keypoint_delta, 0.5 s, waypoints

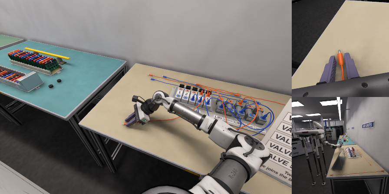R -95 574 412, -75 64 -15, -20 0 98, 21. Base. Camera 592, 0 69 73, 100 0 0

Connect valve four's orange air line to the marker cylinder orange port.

R499503500496501521504500480 B500500500
